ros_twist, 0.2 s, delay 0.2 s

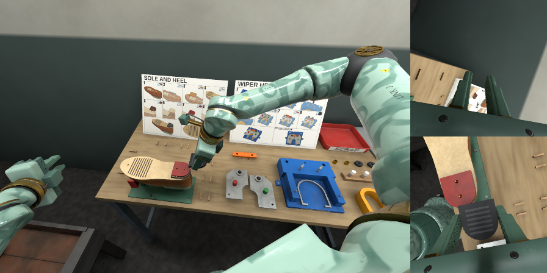R 432 -142 983, 18 28 -94, 85 -53 1, 54. L 556 252 1024, 91 -8 -41, 40 -5 91, 22. Base. Head -24 46. Camera 124 -33 1424, 64 -29 -72, -41 -91 0

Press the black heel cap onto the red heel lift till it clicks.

right_twist: {linear: {x: 0.000, y: 0.000, z: 0.000}, angular: {x: 0.00, y: 0.00, z: 0.00}}
right_gripper: {position: 0.044}
left_twist: {linear: {x: 0.000, y: 0.000, z: 0.000}, angular: {x: 0.00, y: 0.00, z: 0.00}}
left_gripper: {position: 0.022}
cmd_vel: {linear: {x: 0.000, y: 0.000}, angular: {z: 0.00}}
head: {pan: 0.00, tilt: 0.00}
